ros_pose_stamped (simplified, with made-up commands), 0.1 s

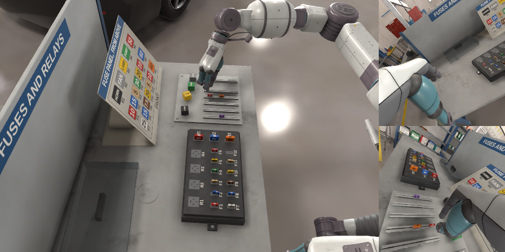R 686 -485 64, 5 8 -100, 53 84 10, 2, tips 21 42 153, 24 75 155, 8 54 93. L 501 247 288, 0 0 -100, -100 0 0, 119, tips 22 14 152, 30 -130 154, 6 -130 154. Camera 740 411 905, 1 -63 -77, -100 -4 1
right_pose: {position: {x: 0.6859, y: -0.4850, z: 0.0641}, orientation: {x: 0.276, y: 0.960, z: 0.046, w: 0.015}}
right_gripper: {position: 0.0024}
right_thumb: {thumb_x: 0.0209, thumb_y: 0.0417, thumb_z: 0.1529}
right_index: {index_x: 0.0242, index_y: 0.0748, index_z: 0.1549}
right_middle: {middle_x: 0.0082, middle_y: 0.0542, middle_z: 0.0931}
left_pose: {position: {x: 0.5012, y: 0.2475, z: 0.2880}, orientation: {x: -0.707, y: 0.707, z: 0.000, w: 0.000}}
left_gripper: {position: 0.1190}
left_thumb: {thumb_x: 0.0215, thumb_y: 0.0136, thumb_z: 0.1519}
left_index: {index_x: 0.0299, index_y: -0.1296, index_z: 0.1536}
left_middle: {middle_x: 0.0058, middle_y: -0.1301, middle_z: 0.1545}

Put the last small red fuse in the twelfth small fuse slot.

right_pose: {position: {x: 0.6815, y: -0.4823, z: 0.0564}, orientation: {x: 0.210, y: 0.977, z: 0.047, w: 0.010}}
right_gripper: {position: 0.0021}
right_thumb: {thumb_x: 0.0210, thumb_y: 0.0426, thumb_z: 0.1526}
right_index: {index_x: 0.0242, index_y: 0.0749, index_z: 0.1549}
right_middle: {middle_x: 0.0081, middle_y: 0.0543, middle_z: 0.0926}
left_pose: {position: {x: 0.5012, y: 0.2475, z: 0.2879}, orientation: {x: -0.707, y: 0.707, z: 0.000, w: 0.000}}
